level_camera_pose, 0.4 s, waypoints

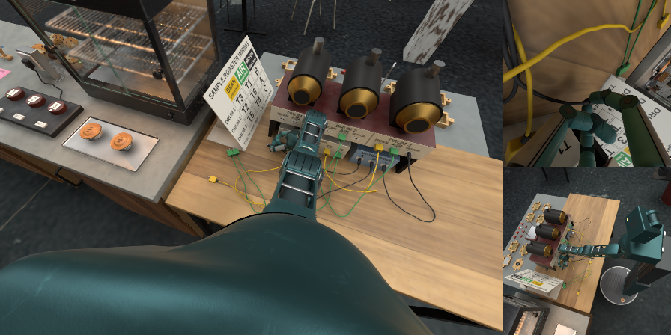R 97 733 521, -67 69 27, -64 -72 25, 20, tips 0 29 104, 12 7 149, -11 6 148. Base. Head 19 60. Camera 778, 0 87 50, 100 0 0
R524683380433569527436428525020t500500500i500500500m500500500 B500500500 E500500

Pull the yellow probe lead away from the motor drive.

R524681380433570526435428526006i486492490m514492490
